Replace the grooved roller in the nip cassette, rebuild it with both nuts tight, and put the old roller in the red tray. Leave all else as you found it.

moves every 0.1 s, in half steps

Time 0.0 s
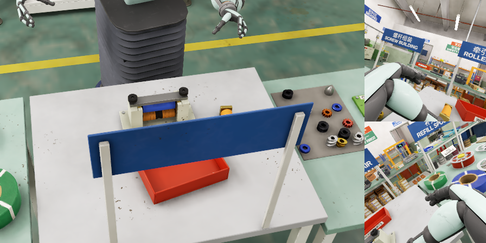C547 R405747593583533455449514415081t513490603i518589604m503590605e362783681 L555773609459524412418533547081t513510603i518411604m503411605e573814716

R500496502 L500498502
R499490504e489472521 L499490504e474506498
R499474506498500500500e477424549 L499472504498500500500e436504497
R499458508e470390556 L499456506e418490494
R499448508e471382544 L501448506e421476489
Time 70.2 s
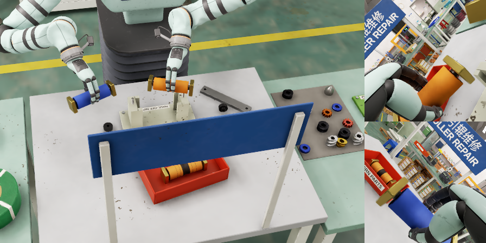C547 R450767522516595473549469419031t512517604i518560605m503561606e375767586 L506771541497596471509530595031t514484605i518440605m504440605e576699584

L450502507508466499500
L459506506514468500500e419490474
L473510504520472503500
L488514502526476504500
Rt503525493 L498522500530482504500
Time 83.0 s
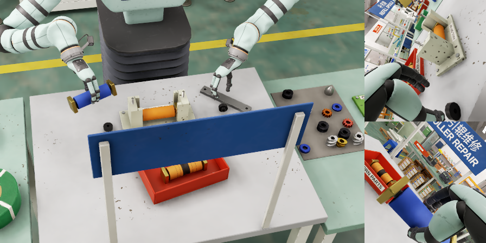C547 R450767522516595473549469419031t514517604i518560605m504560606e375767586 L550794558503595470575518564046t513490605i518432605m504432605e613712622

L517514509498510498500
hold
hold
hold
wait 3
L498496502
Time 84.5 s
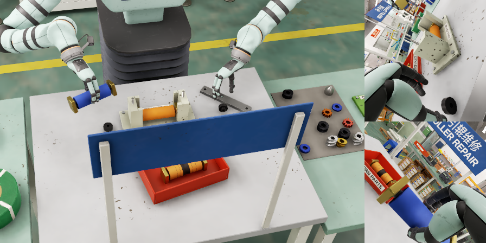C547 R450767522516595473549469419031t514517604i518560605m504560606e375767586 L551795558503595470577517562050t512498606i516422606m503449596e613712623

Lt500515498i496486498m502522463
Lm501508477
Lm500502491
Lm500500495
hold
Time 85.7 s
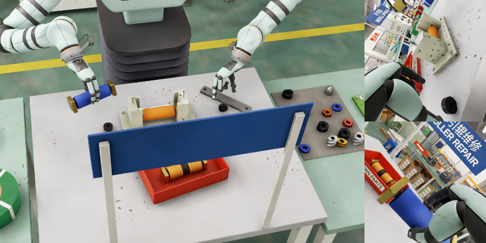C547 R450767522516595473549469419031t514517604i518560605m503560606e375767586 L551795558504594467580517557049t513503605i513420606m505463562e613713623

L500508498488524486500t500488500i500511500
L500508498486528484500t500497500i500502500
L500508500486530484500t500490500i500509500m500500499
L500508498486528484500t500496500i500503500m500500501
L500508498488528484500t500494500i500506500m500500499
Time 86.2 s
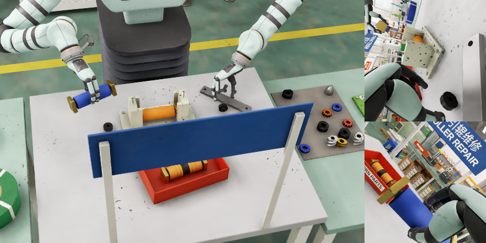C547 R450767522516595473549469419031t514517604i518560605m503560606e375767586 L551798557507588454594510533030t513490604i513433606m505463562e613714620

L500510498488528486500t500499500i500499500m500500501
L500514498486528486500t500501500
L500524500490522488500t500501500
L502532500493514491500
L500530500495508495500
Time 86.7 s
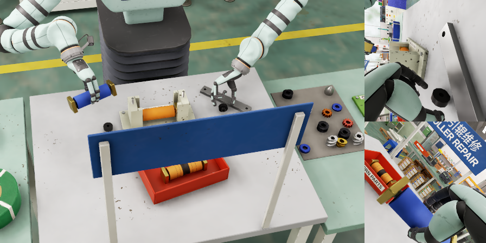C547 R450767522516595473549469419031t514517604i518560605m503560606e375767586 L552804555505583444599501510030t513490604i513432606m505463563e612718618

L500522502
L499510504
hold
hold
Lt500498500i500501500
Lt500495500i500505500
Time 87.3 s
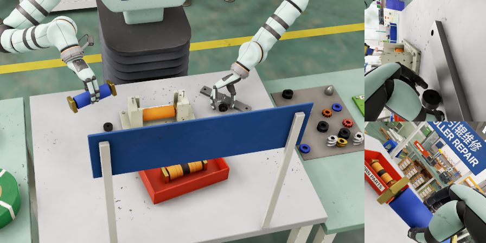C547 R450767522516595473549469419031t514517604i518560605m503560606e375767586 L551808555505582443600500509029t513489605i513432606m505463563e612722618

Lt500495500
Lt500495500i500505500
Lt500496500i500506500
Lt500496500i500506500
Lt500496500i500506500
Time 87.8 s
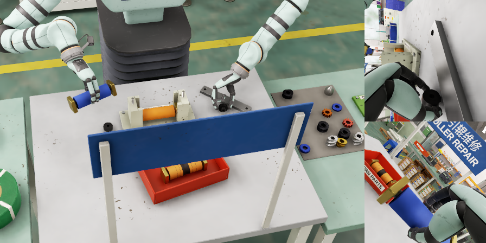C547 R450767522516595473549469419031t514517604i518560605m503560606e375767586 L551808555505582443600500509018t513482605i513441606m505463563e612722618

Lt500496500i500506500
Lt500496500i500506500
Lt500498499i500504499m500500499
Lt501490498i502511497m500500498
Rt500524493 Lt502482495i503517494m500500497
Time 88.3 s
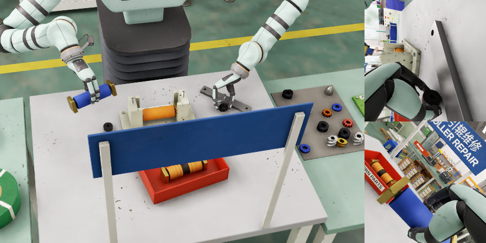C547 R450767522516595473549469419031t514517604i518560605m503560606e375767586 L551808555505582443600500509014t513481604i513445606m505463562e612722618

Lt502479494i503519493
Lt502478494i503520493m500500497
hold
Lm500500497
Li501520492
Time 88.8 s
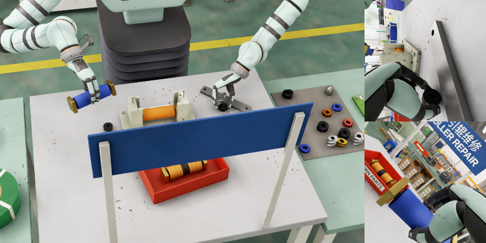C547 R450767522516595473549469419031t512517604i518560605m503561606e375767586 L551808555505582443600500509013t512479604i516445606m505463557e612721618

hold
Lt504480494i500521492m500500497
hold
L500490502
L500480502i503520493m500499498
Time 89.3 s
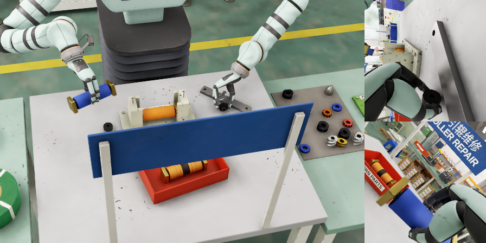C547 R450767522516595473549469419031t512517604i518560605m503561606e375767586 L552807555505582443600500509013t514480605i512445605m505463554e612721618

Rt503524493 L498476502505496505500
L496476501514490512500
L494482499520486515500
L492490499521484519500
L492494501523482522500
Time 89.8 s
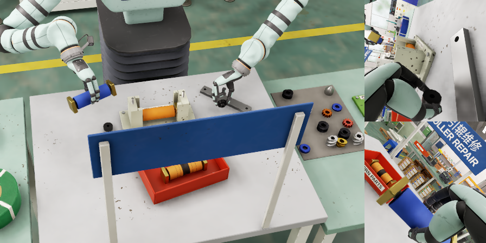C547 R450767522516595473549469419031t513517604i518560605m503560606e375767586 L550803556499590457597511521014t514480605i512445605m505462553e611716616

L494496501523482520500
L494496501523482520500t500479494
L492496501523482522500
L492498501523482522500
L494498501523482520500
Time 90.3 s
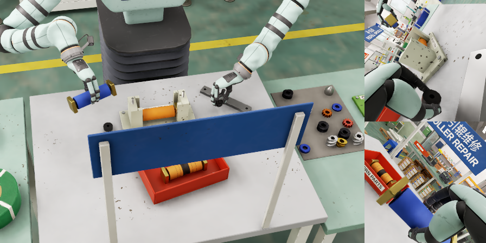C547 R450767522516595473549469419031t513517604i518560605m503560606e375767586 L548803556487597478588522542013t513480605i512445605m505462553e610716614

L494498501523482520500
L494498501523482520500
L494498501523482522500e499512496
L492498501521482521500
L494498501521482519500
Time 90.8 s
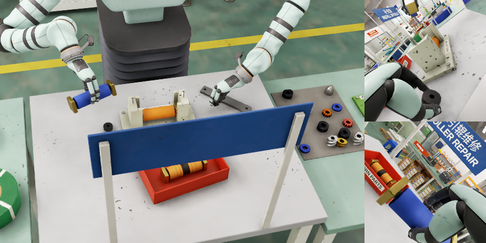C547 R450767522516595473549469419031t513517604i518560605m503560606e375767586 L545803556470595496574526562013t513480605i512445605m505462553e610718613

L494500501523484520500
L494498499523484522500
L494500501523482522500
L493500503523482520500
L493498503523482520500
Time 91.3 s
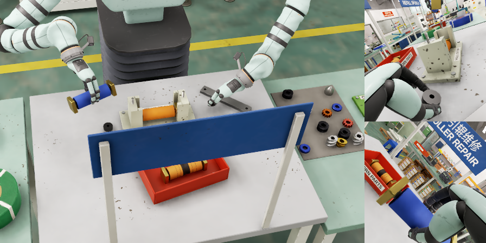C547 R450767522516595473549469419031t513517604i518560605m503560606e375767586 L543804557452587511558522579013t513480605i512445605m505462553e609720611

L496500501523482520500
L493500503523482520500
L493500503523482522500
L494500501521482521500
L493500503521482519500
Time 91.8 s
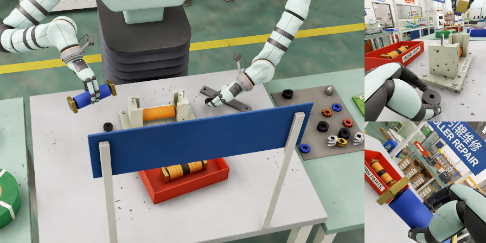C547 R450767522516595473549469419031t513517604i518560605m503560606e375767586 L541804557433572519540512591013t513480605i512445605m505462553e609723610

L493502503523482520500
L493506503523482520500
L493510503520484517500
L495510503512490512500
L499512504505496505500
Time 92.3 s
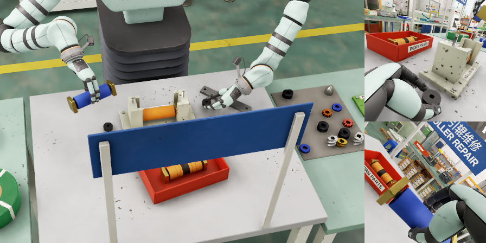C547 R450767522516595473549469419031t513517604i518560605m503560606e375767586 L539806557421557521526500597013t513480605i512445605m505462553e608728609

L500512502
L500510502t500482495i503518494
L500506502t500492498i501508498
Lt500501500i500499500
Rt504524493i499482494 Li500499500
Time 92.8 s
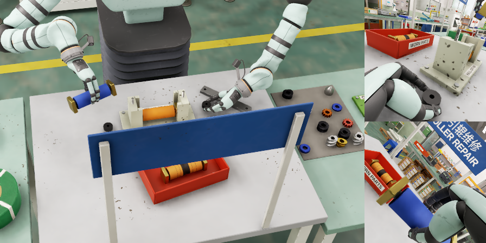C547 R450767522516595473549469419031t513517604i518560605m503560606e375767586 L539809557421557521526500597016t513481605i512443606m505462553e608730609

Lt500501500i500498500
Lt500502500i500498500
Lt500504500i500495500
Lt500509500i500490500m500501504
Rt501524493m501493498 Li500490500m500502506
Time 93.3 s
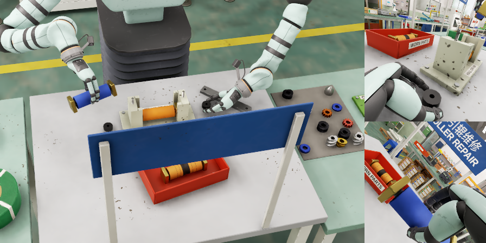C547 R450767522516595473549469419031t515517604i517559605m503560606e375767586 L539809557421557521526500597025t513487605i512436606m505463555e608730609

Lt500505500i500494500m500501507
Lm500500505
Lm500499504
hold
hold
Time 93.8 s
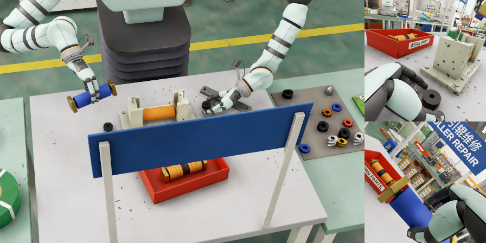C547 R450767522516595473549469419031t515516604i517559605m504560606e375767586 L539809557421557521526500597030t513490605i512432606m505463562e608730609

R507488507500502500500t500524493 L500484502
R521478511500504500500 L499470504
R542468520500506500500 L503464508495502491500
R564464532500510500500 L510464512489504480500t500502500i500498500
R581470538500512500500 L516474514486506474500
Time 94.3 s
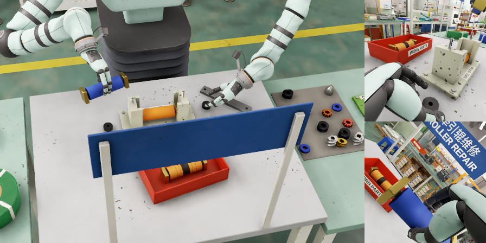C547 R461761527514595472544469416031t513516604i517559605m504560606e381765577 L540802559428566519528503596032t513491605i512431606m505463562e610723612

R591480541500514500500e594498425 L516484516484508469500
R597490542502514500500e611504431 L516486516483508467500
R595498542504514501500e617504444 L516486516483508467500
R591512541510514503500 L516488518485508467500
R583530538515516508500 L514490518485508467500
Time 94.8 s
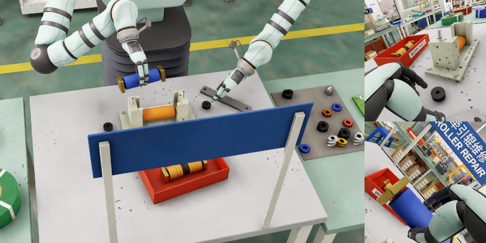C547 R488763537508597476532475409031t513516604i517559605m504560606e410765560 L546800562453588511537508593033t513492605i512430606m505463562e612715618

R564546530523514511500e580488479 L514488518483508467500
R544556518529512512500e540466475 L514488518483508467500
R527560510529512512500e523468479 L512488518483508467500
R517556507527510510500e521492495 L512490518485508467500
R510542503e511514506 L514490518485508467500
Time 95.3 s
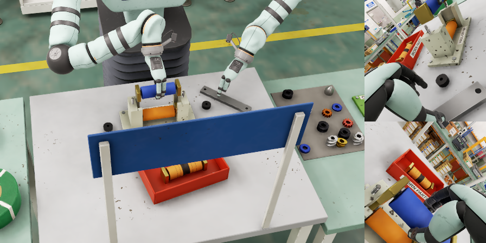C547 R498780541496600499523500403031t513516604i517559605m504560606e424760555 L552798566483598497547511588033t513492605i512430606m505463562e614711625

R502528502506500501500e501520510 L514490518483508467500
R498512502e499514508 L510492516486508472500
L506492513489504478500
L503496508494502489500
hold
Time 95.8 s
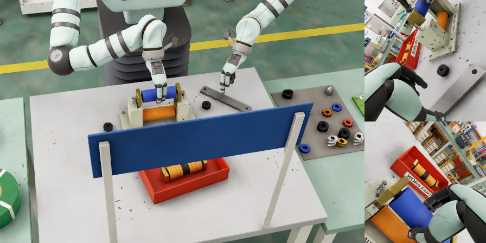C547 R498783542495600501524502403031t513516604i517559605m504560606e424763556 L555797569501599487553511584033t513492605i512430606m505463562e615711628

hold
hold
hold
L498496502500500498500
R495496503 L496496501
L496498501
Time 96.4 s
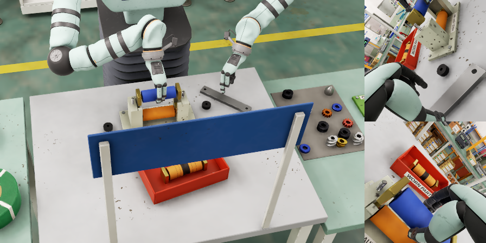C547 R498783542495600501524502403031t513516604i517559605m504560606e424763557 L555797569502599487553510584033t513492605i512430606m505463562e615710628

hold
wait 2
Lt500502500i501497500m500500504
Lt500507500i502490500m499496519
Lt500514500i504486500m498477537
Lt500516499i505487499m498457537
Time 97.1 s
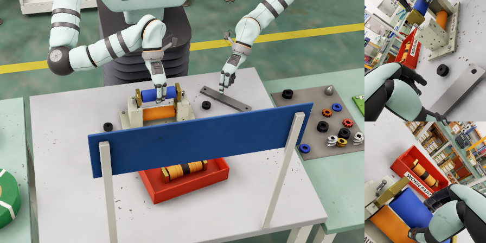C547 R498783542495600501524502403031t513516604i517559605m504560606e424763557 L555797569502599487553510584046t512499605i514420606m504459583e615711628

Lt500512498i504490498m499456523
Lm500468507
Lm500483500
Li500499500
hold
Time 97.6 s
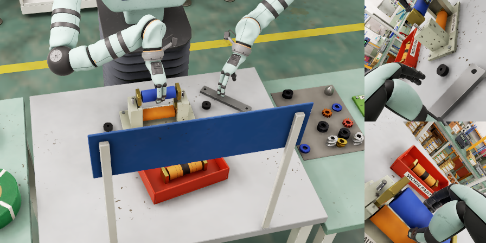C547 R498783542495600501524502403031t513516604i517559605m504560606e424763557 L555797569502599487553510584081t512511603i518410604m503411605e615711628

L498498502t500498501i500507501m500503500
R498498502498502502500 L496506497504500501500t500492501i500512501m500509500
R498500502495502503500 L497518493508500501500t500489501i500513501m500512500
R498502502 L498536488514502502500t500488501i500512500m500512500
R498502502 L496548485518502503500i500505500m500511500
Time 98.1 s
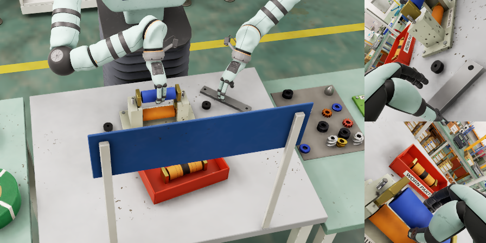C547 R498784541494600499523500403031t513516604i517559605m504560606e425763557 L555804567501600495553504584061t512499606i518427605m503424605e613712622

R498502502 L495540489514500502500t500494499i500504500m500505500
R498502502 L496526497t500503498i500505500m500505500
R497502504 L497512504502500500500t500500499m500505500
R499502504 Lt500497500i500505500m500505500
R499502504 Lt500495500i500505500m500505500
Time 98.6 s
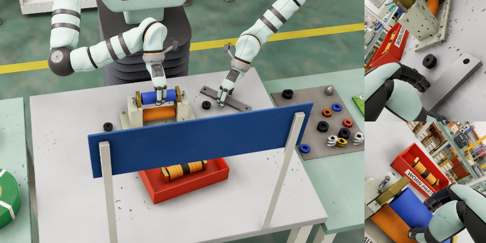C547 R498786541494600499523500403031t513516604i517559605m504560606e424764557 L554809566500600500553500585050t512495605i518433605m503432605e611715617

R498502502 Lt500495500i500505500m500505500
Lt500495500i500505500m500505500
Lt500495500i500505500m500505500
Lt500495500i500506500m500505500
Lt500495500i500506500m500505500
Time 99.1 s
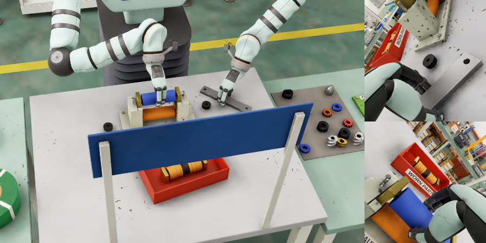C547 R498786541494600499523500403031t513516604i517559605m504560606e424765558 L554809566500600500553500585036t512488605i518440606m503439605e611715617

Lt500495500i500506500m500505500
Lt500495500i500506500m500505500
Lt500495500i500506500m500505500
Lt500499500i500502500m500505500
R498498502 Lt500495499i500505498m500501499
R498502502 Lt501485497i499510497m500503498
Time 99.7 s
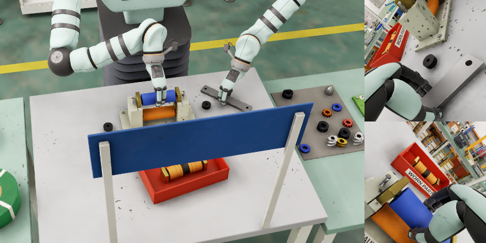C547 R498787541494600499523500403031t513516604i517559605m504560606e424765558 L554809566500600500553500585028t512485605i518445606m503445606e611715617

R498504502 L500492502t502476494i499515495m500506497
R497504504 L498478502t502474492i499516494m500507497
R497506504 L498464502t503474492i499517493m501509497
R498506502 L498452502i499518494e493454505
R498506500 L498450502e490454503
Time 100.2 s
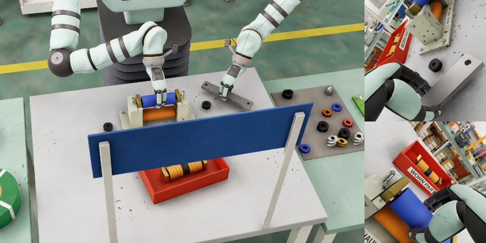C547 R498789541494600499523500403031t513516604i517559605m504560606e424767559 L555803566500600500553500585025t513483604i517446605m504445605e611709618

R498506502 L498458500
R497504504 L498470502
L498484502
hold
hold
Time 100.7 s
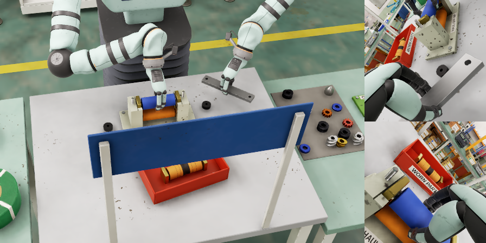C547 R498791542494600499523500403031t513516604i517559605m504560606e423768559 L555797566500600500553500585025t513483604i517446606m504445605e610703620

R498502500
R498510500
R498512502
R497512504 Lt501475493i500518493
R497506504t502525493i500484495m499493498
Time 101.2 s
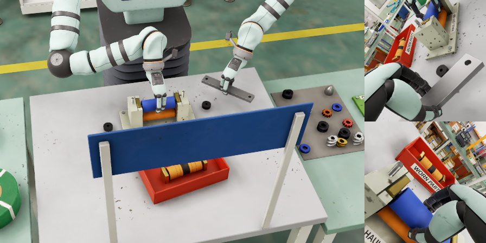C547 R498794541494600499523500403031t513516604i517559605m504560606e423769560 L555797566500600501553500585025t513483604i517446606m504445605e610703619

hold
hold
R498498502t501513498i499492498m500497499
Rt499500500i499500500m501500500
Rt500499500i500501500m501501500
Rt500499500i500501500m501502500
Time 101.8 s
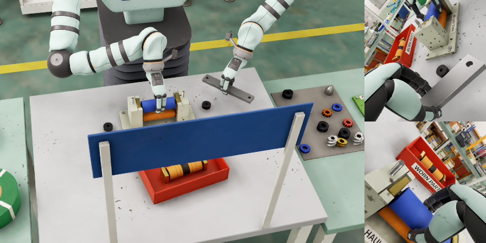C547 R498794541494600499523500403034t513514605i518561605m504561606e423769560 L555797566500600500553500585025t512483605i517446606m504445605e610703619

Rt500499500i500502500m500502500
Rt500498500i500503500m500503500
Rt500493499i500509500m500509499
hold
Rt500496500 Lt503474492m500508497
hold
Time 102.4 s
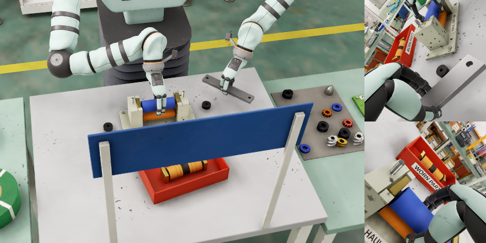C547 R498795541494600499523500403050t513508604i518569605m504570605e423769560 L555797566500600500553500585025t512483605i517446606m504445605e610703619

hold
hold
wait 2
R498490502t500504500i500498500m500499500 L494492499500498500500
R497480504t500511500i500493500m500497500 L484484496500494500500
R497466504t500504500i500497500m500499500 L471468490498488500500
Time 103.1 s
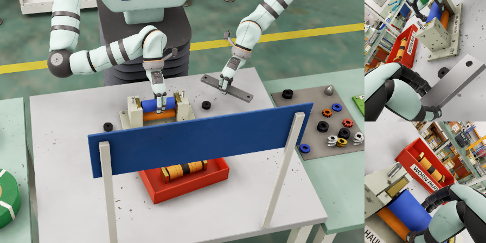C547 R498792542494600499523500403042t513513604i518566605m504569605e423769560 L553795565500600500550500586025t512483604i517446606m504445605e610703619

R498456502t500499500i500501500m499499500 L454452481498480500500
R488452500498494500500 L439442475498472500500
R468452497494484499500 L429434472498468500500e456468441
R449456493492476501500 L424436469496468499500e449466434
R437464491490470501500 L420444468490468501500e440474429
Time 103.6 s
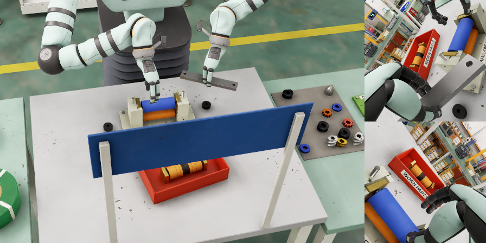C547 R490780540494600493536496407046t513511604i518568605m503569605e416763558 L535779558500600498525502597025t512483604i517446606m504445605e600696607

R433470490490466499500 L423456471486470502500e435482430
R431476490490466499500 L431470474482474501500t504474492i500517494m500508497e429494431
R436484493490470501500 L446484480482480501500e438504442
R452490495492476501500 L465492489488486502500
R466496497494482501500 L475496492490490503500
